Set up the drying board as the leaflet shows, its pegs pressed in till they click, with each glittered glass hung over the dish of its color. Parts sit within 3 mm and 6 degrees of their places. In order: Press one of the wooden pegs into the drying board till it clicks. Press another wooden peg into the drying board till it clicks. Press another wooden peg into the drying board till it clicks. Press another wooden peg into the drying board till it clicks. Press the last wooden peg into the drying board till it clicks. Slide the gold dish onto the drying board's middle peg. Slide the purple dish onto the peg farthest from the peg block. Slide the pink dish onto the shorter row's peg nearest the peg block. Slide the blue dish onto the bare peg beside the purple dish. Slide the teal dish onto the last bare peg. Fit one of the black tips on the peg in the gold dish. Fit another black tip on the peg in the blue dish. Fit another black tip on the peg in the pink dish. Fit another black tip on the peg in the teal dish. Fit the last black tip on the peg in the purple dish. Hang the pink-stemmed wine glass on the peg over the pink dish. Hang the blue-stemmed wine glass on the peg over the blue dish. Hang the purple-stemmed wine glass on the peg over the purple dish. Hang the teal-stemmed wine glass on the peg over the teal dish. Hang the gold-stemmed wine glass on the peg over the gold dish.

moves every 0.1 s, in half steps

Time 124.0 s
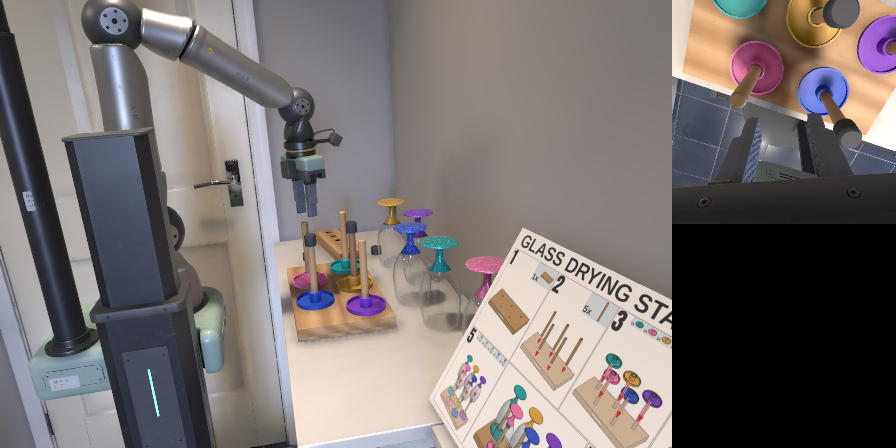C516 R480568510500600500558500419037e408466473

R492522602500470500500
R492524602502470500500
R492524602502470500500
R492524602500470500500
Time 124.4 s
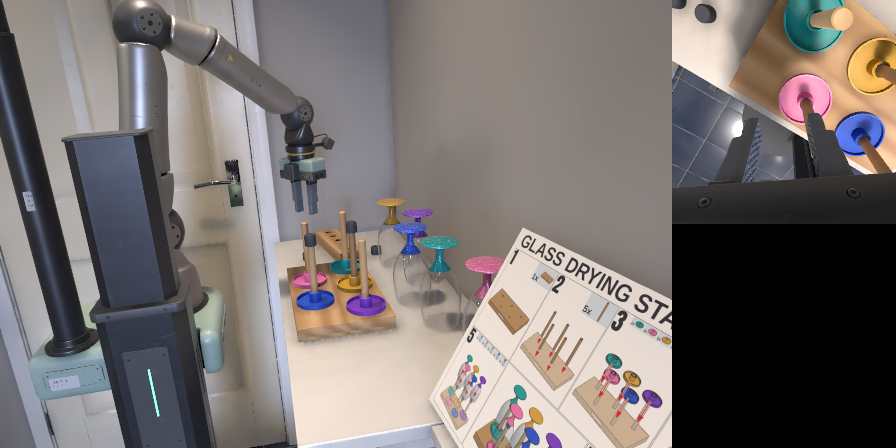C516 R478573532500600500576500434037e416467485

R492524602500470500500
R492532600502470500500
R493546592502472500500
R495562580500476500500
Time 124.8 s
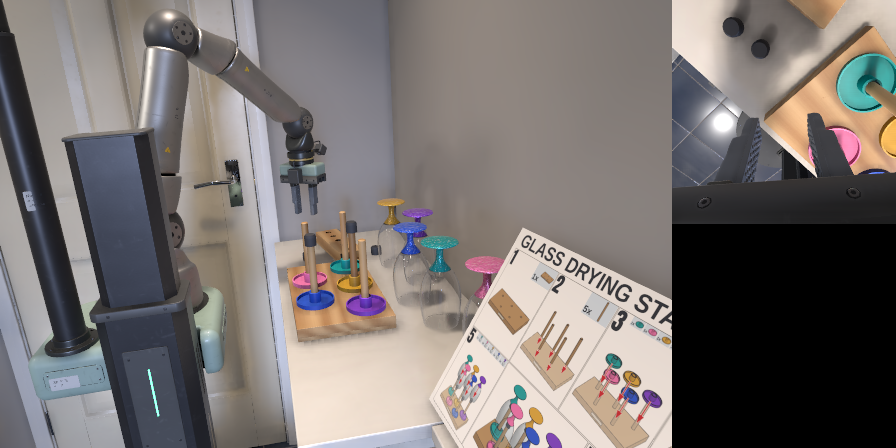C516 R476580554500600500588500453037e424471500

R496578564500482500500
R497590542502488500500
R499592522502492498500
R500582510
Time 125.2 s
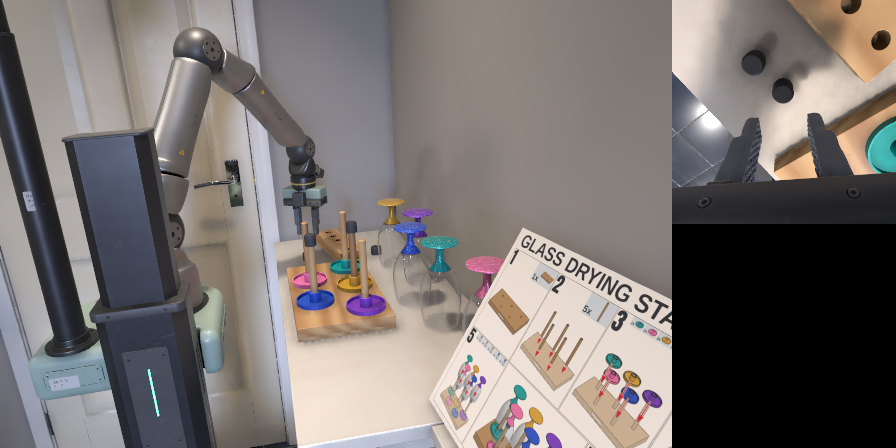C516 R475599565500600499593500463037e432479515

R499560504
R500538498
hold
hold
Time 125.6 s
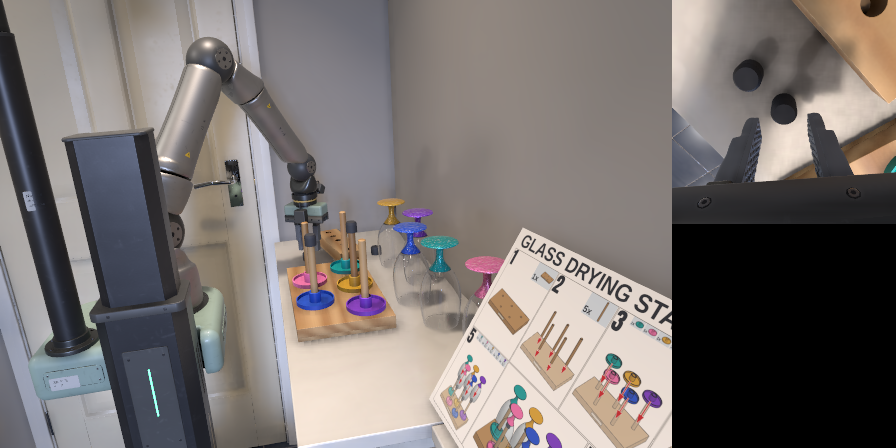C516 R475608565500600500593500463037e435482520

R500500500
hold
hold
R500510500
R500520500
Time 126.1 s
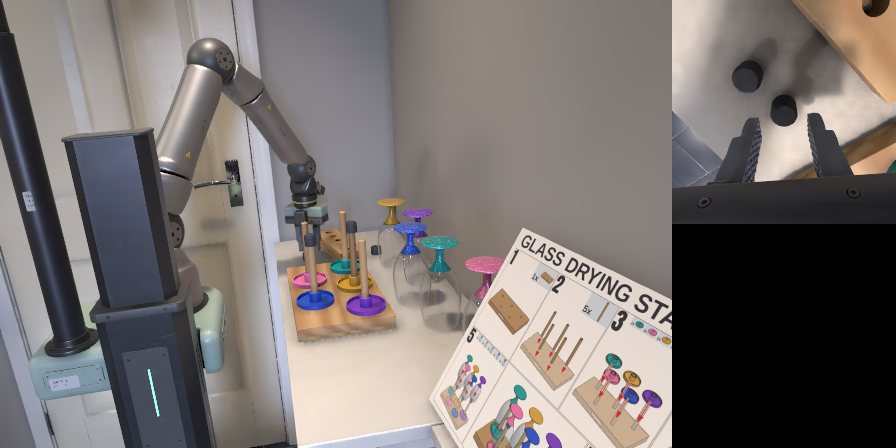C516 R475610565500600500593500463037e435483520

R500532500
R500538500
R500534500
R500524500
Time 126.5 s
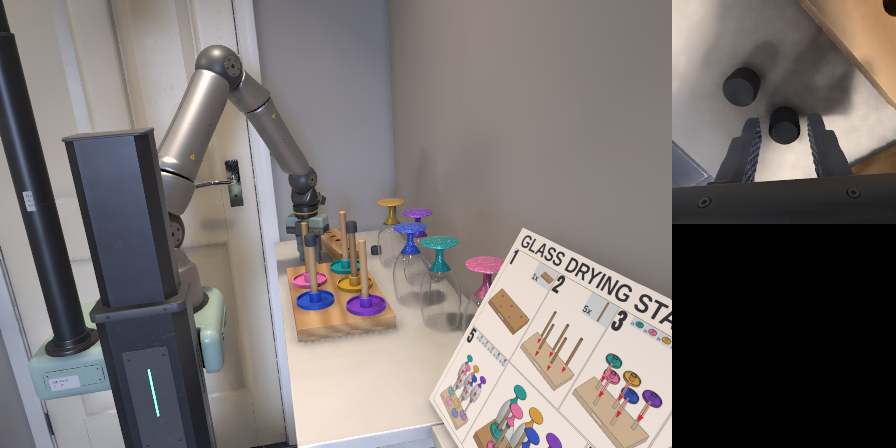C516 R475617565500600500593500463037e438486524

R500514498
hold
hold
R500498500500500500463
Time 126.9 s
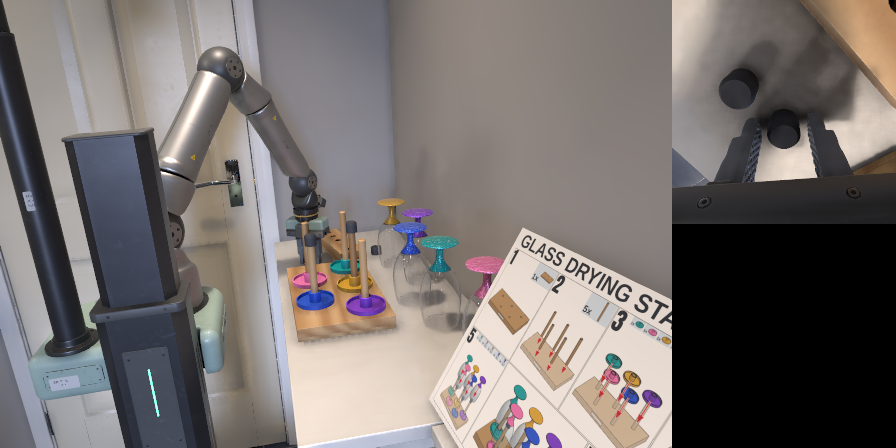C516 R475618565500600500593500463037e439487525

hold
R500500500
hold
R500498500
R501484496
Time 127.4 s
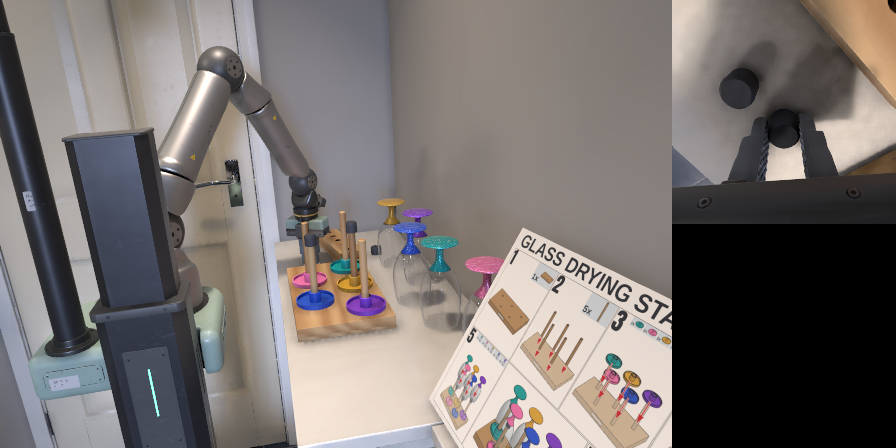C516 R475618565500600500593500463023e439487525

R500466490
R500446472
R501430454
R504418440
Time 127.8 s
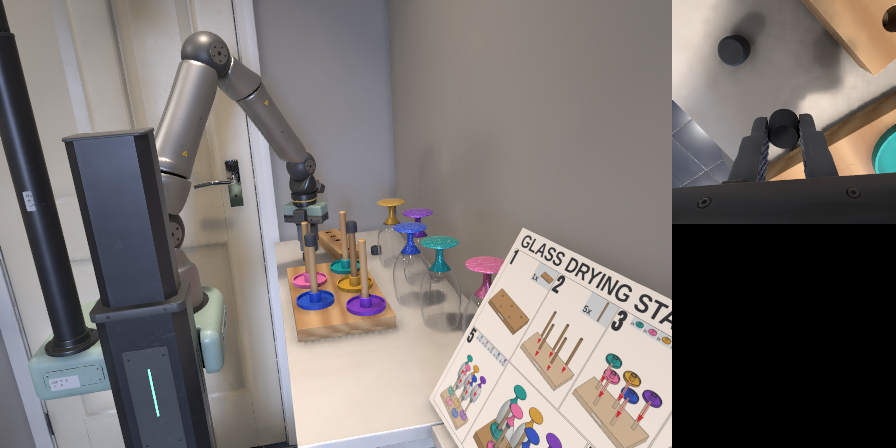C516 R475604557500600500593500463023e434480515

R503418434
R503418432
R503418432
R503418430
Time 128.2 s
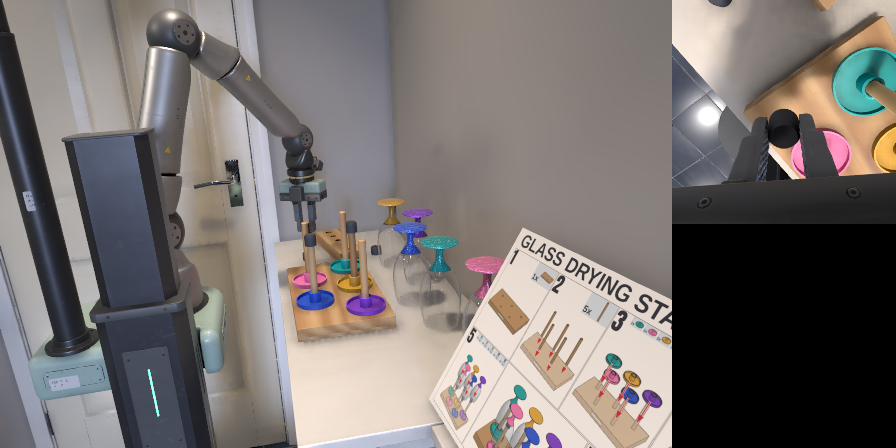C516 R476586542500600500593500463023e425471497

R501418429
R503420432
R503420430
R503426432
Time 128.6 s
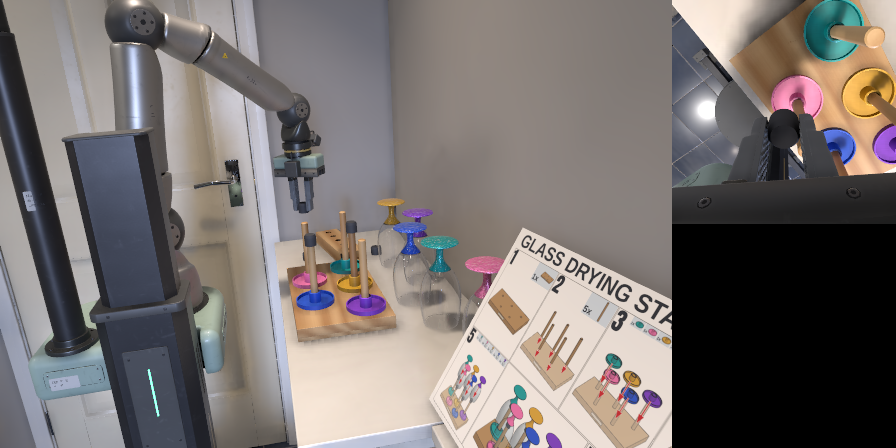C516 R476568526500600500593500463023e413467481

R502438438
R503464454
R503490470
R502502486
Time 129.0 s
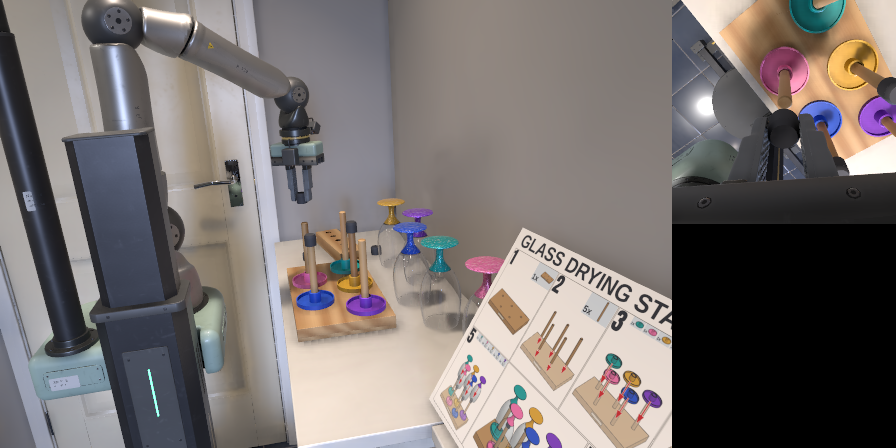C516 R477562517500600500593500463023e407466473

hold
hold
hold
R500516500
R500534500
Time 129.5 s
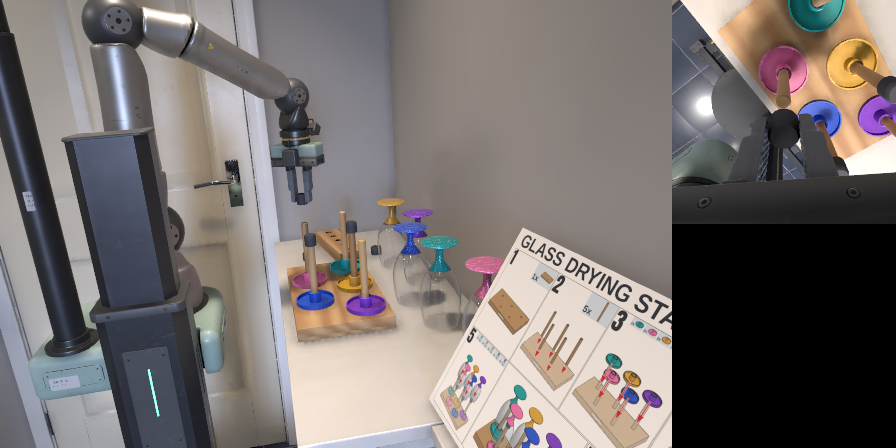C516 R477563517500600500593500463023e407466473

R500546500
R500546500
R500536500
R500524500
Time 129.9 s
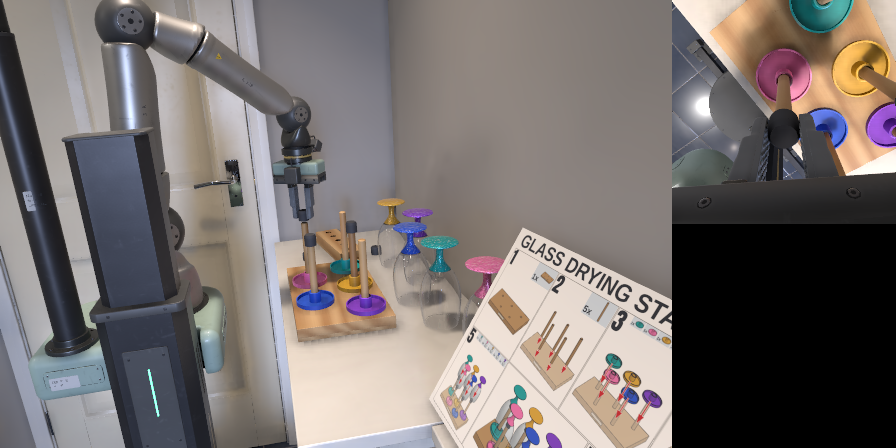C516 R477572517500600500593500463023e411467477

R500520500
R500520500
R500520500
R500518500
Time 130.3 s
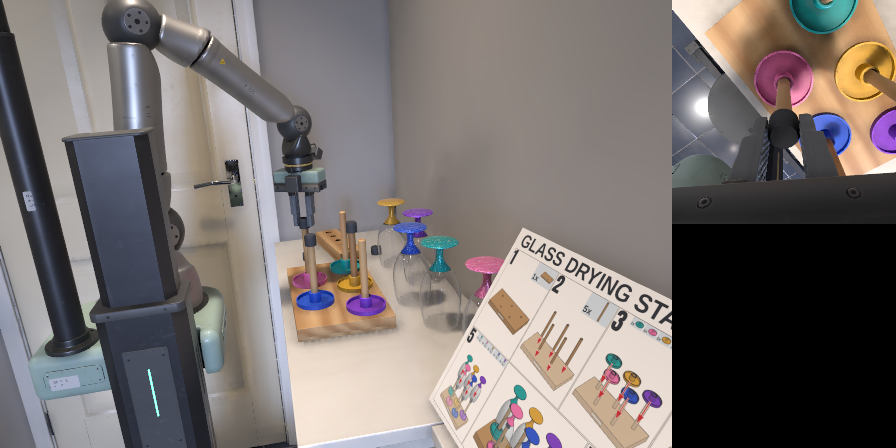C516 R477577517500600500593500463023e413467479

R500510500
hold
hold
R500500500
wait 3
R500500500500500500513
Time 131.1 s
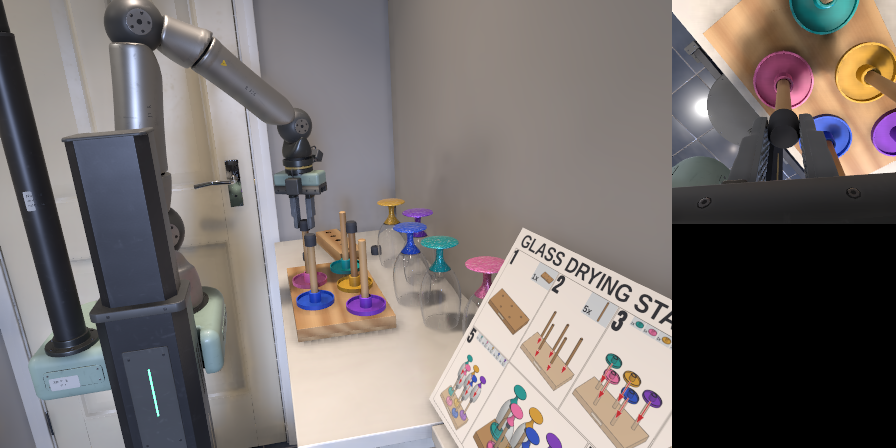C516 R477578517500600500593500463023e413467479

hold
hold
hold
R500494500
R500482500
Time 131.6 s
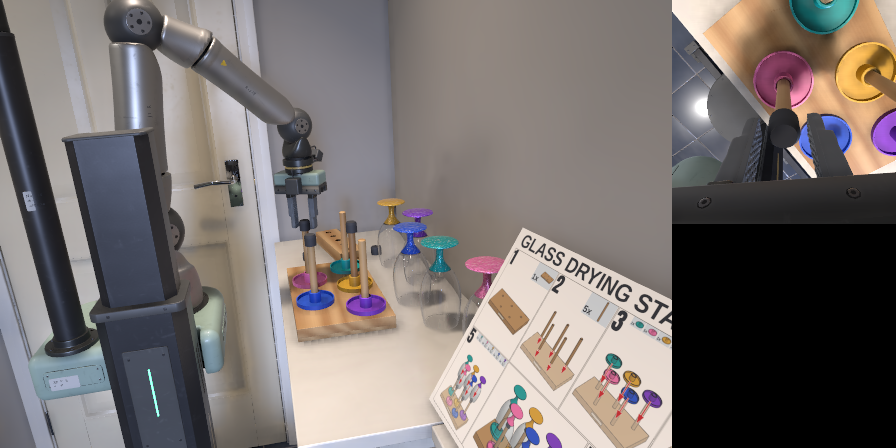C516 R477577517500600500593500463036e413467479

R499468506
R497456518
R498460540
R495486570
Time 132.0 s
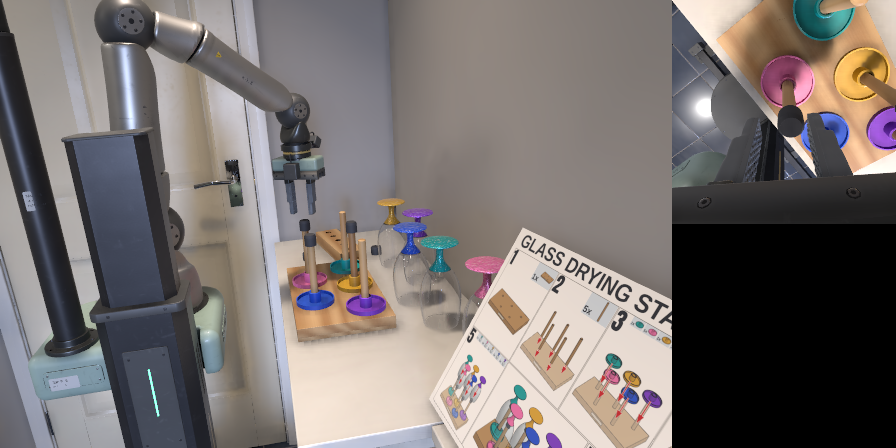C516 R477569521500600500593500463036e411467477

R493514592
R490532598
R490540598
R492544598
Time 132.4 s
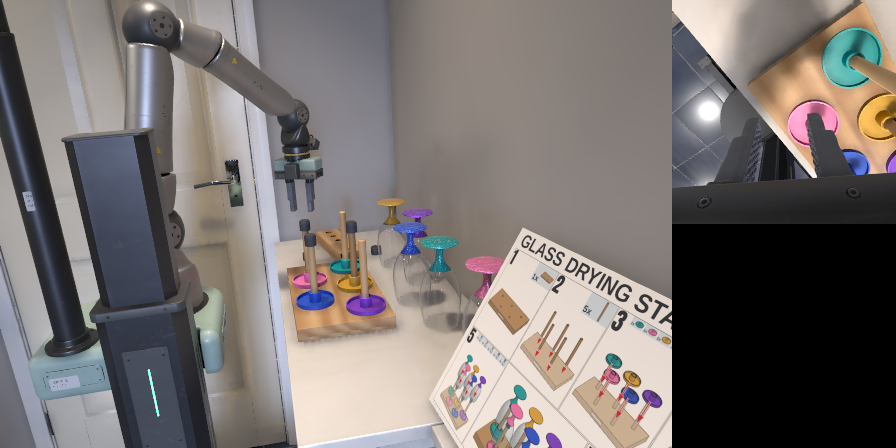C516 R475575543500600499593500463036e419468490

R492546598
R491548596
R492554590502500500500
R493566582
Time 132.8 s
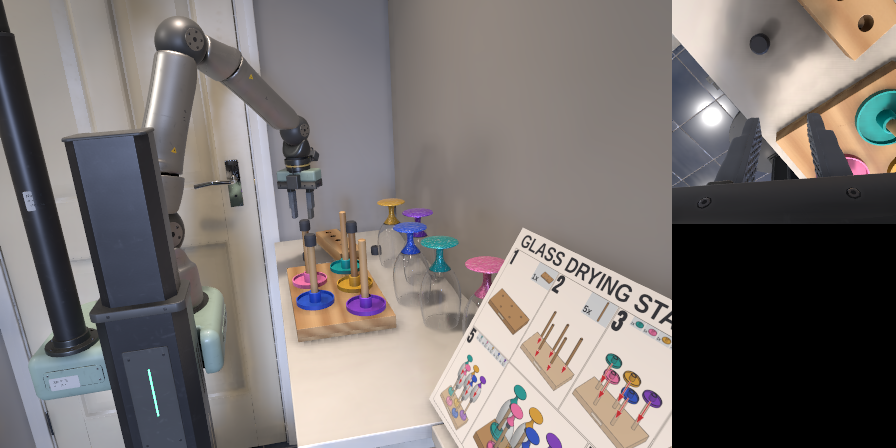C516 R473586564500600499593500463036e426474507

R495576568
R496584550
R497580530
R500560514
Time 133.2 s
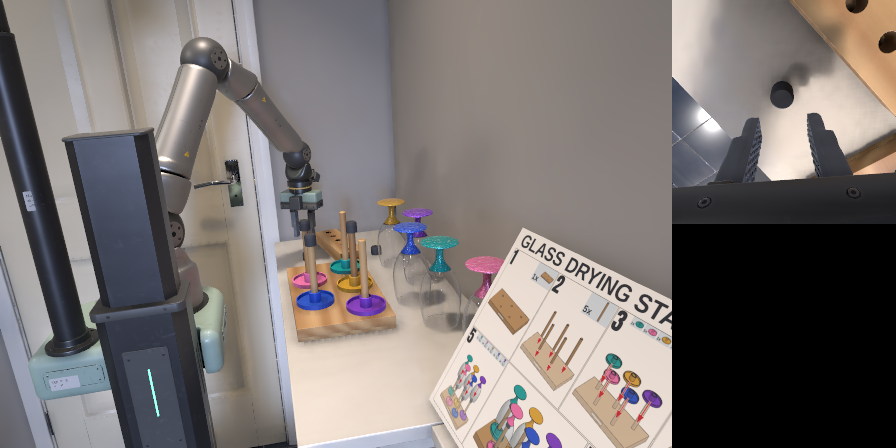C516 R472603575500600500593500463036e432483522

R501538504
R500516500
hold
hold
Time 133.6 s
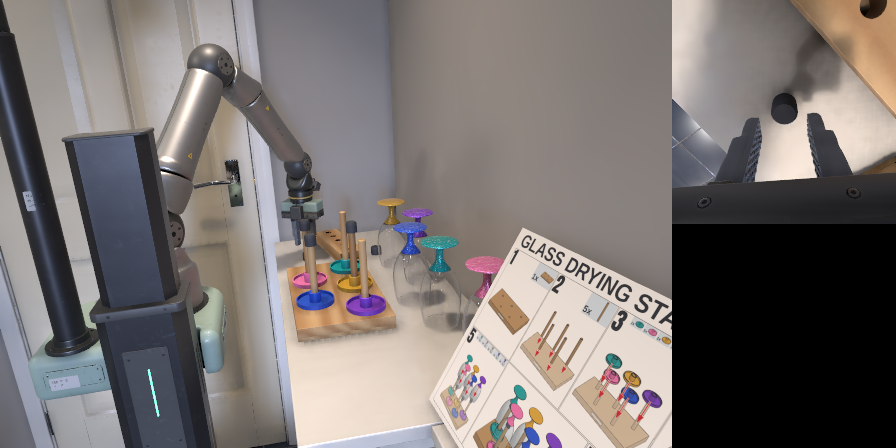C516 R472608576500600500593500463036e434485525

hold
R502510500
R502522500
R500532500
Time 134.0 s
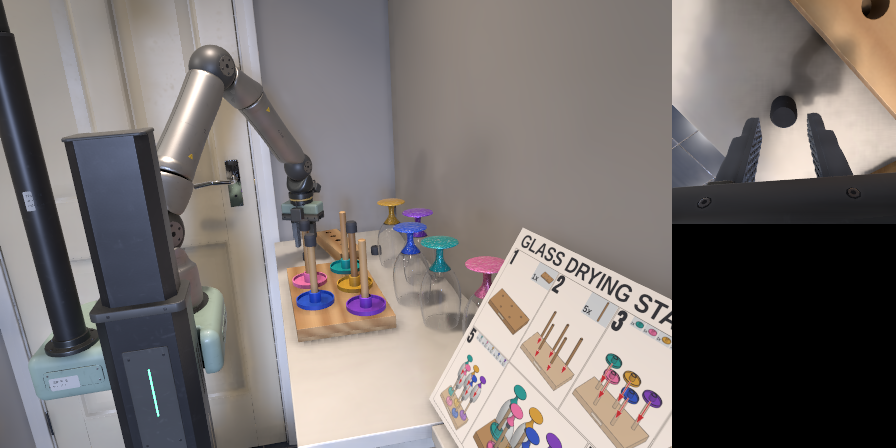C516 R472611576500600500593500463036e435486526

R498538500
R500534500
R500526500
R500512500
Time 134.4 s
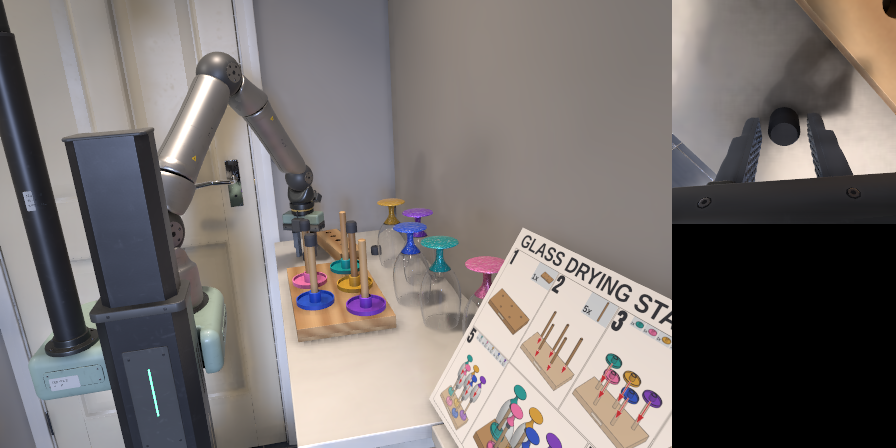C516 R472617576500600500593500463036e437490530

hold
hold
R500500500500500500463
hold
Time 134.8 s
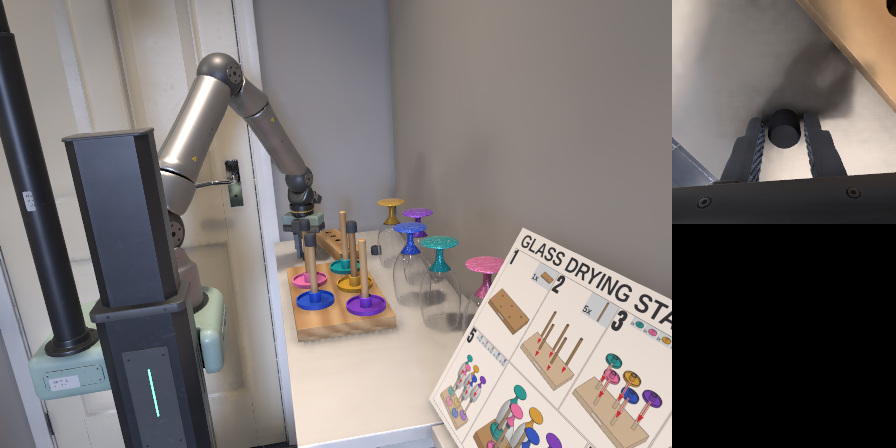C516 R472618576500600500593500463024e437490530

hold
hold
R502492498
R505476495
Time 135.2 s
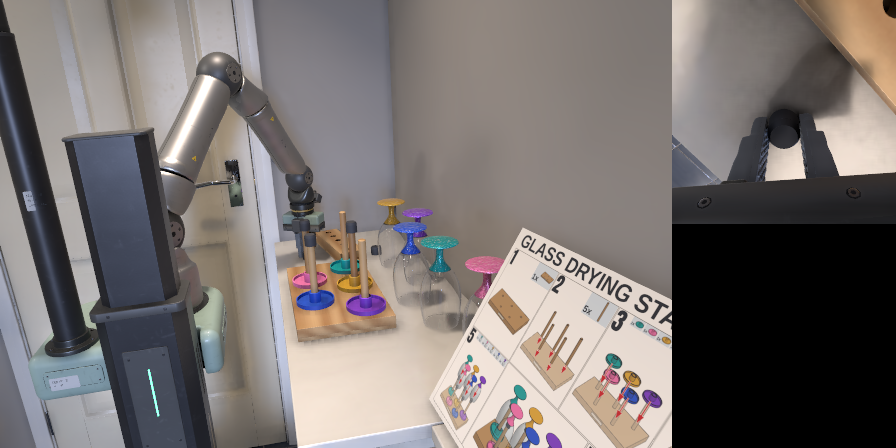C516 R472617576500600500593500463024e437489529

R511456482
R521436467
R532422454
R537418445
